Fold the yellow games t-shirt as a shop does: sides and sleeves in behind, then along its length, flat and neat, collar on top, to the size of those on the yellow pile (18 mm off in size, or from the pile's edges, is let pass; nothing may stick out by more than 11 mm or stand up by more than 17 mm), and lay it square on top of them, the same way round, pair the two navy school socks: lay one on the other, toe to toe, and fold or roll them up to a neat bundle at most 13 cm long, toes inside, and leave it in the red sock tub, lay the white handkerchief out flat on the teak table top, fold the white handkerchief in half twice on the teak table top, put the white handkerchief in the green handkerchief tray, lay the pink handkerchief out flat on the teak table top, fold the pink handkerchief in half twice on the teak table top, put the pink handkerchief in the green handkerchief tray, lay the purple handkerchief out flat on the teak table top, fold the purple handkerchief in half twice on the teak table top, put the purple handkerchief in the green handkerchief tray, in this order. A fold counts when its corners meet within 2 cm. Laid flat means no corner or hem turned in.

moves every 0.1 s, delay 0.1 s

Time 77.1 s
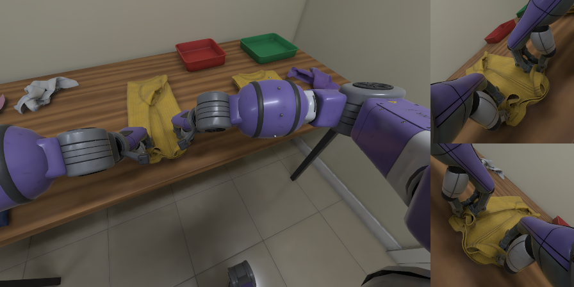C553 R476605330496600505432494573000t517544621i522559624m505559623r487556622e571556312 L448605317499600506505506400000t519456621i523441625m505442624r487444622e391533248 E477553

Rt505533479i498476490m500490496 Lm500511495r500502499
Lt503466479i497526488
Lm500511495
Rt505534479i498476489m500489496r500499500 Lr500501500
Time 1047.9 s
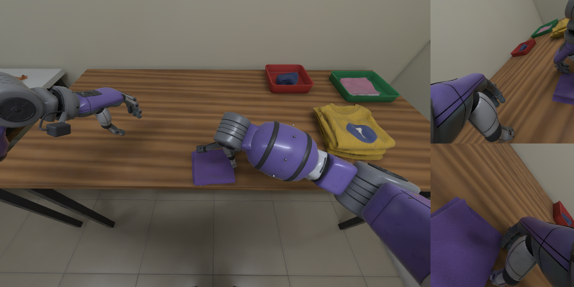C552 R514621330522596484495518598049t515514624i521577625m504580625r488580622e573577281 L439582333511597519451522416049t515485624i521421625m503420626r487420622e380556243 E500552

R499501504500497500500
R500501503i501504500
R500501502500499500500i501504501
hold
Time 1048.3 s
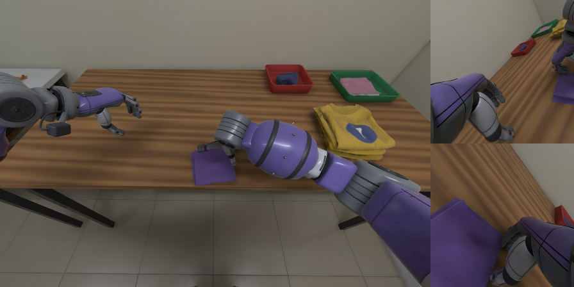C552 R514622331522596485491517598050t515514624i521578625m504580625r488580622e573576281 L439582333511597519451522416049t515485624i521421625m503420626r487420622e380556243 E500552

hold
hold
R501499500499499500500t500501500r500499500
R501496500i501501500r500498500
R500494500500498500500m500499500r500499500
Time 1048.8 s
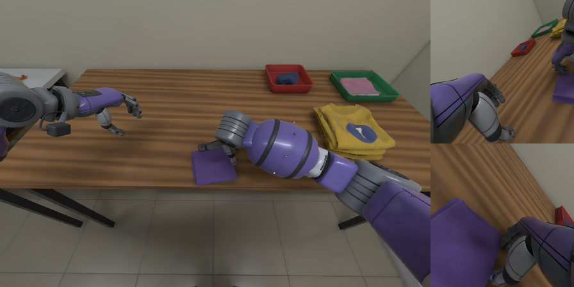C552 R514621331522596485490518598051t515514624i521581626m504580625r488580622e573576281 L439582333512597519451522416049t515485624i521421625m503420626r487420622e380556243 E500552

R499493500501498501500t500502500i500498499m500498500r500499500
R500494500501497501500t500504500m500499500r500495500
R500496501501495501500t500512499i499494500m500497500
R498498503503491502500t500502500i499499500m500499500r500499500
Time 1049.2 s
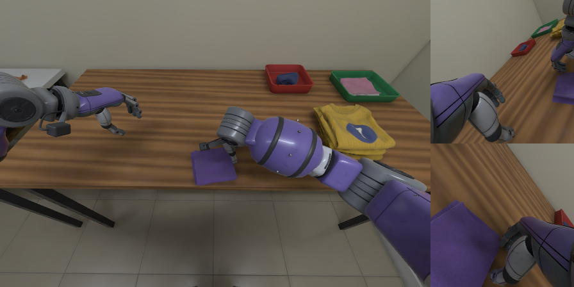C552 R514618332522597487486516598046t515517624i521579625m504578625r488576622e575575281 L439582333512597519451523416049t515485624i521421625m503420626r487420622e380556243 E500552

R497499507504488503500t501511498i499493499m500495499r500499500
R495500511505485504500t500497500i500498500m500498500
R493499514505484504500t500504500i500497500r500497500
R494500514505484504500t501513497i500492499m500496499e509493501
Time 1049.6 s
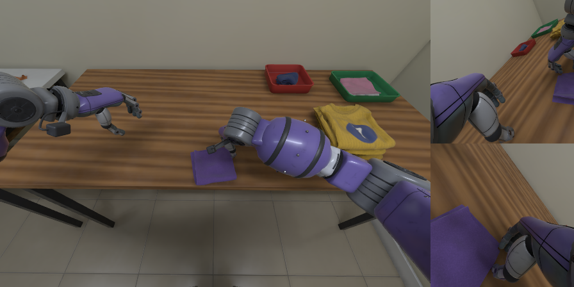C552 R512618335519598497467509594035t516524623i521573625m504574625r488575622e578574280 L439582333512597519451523416049t515485624i521421625m503420626r487420622e380556243 E500552

R495500512505484504500t500500501i500498500m500496500r500497500
R497500508505486503500t500503500i500496500
R498501503504488503500t499492502i500502501m500500501r500498500
R500502500503490503500m500499501
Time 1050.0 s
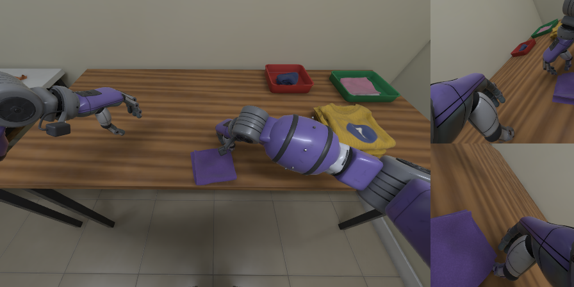C552 R509618340514599508447501585027t516528624i521569625m504571625r488571622e582572280 L439582333512597519451522416049t515485624i521421625m503420626r487420622e380556243 E500552

R501502500502492502500t499496500i500501500
R500503500502493502500t500499500
R501504500502494502500r500499500
R501504499501495501500t500505500i500498500m500498499
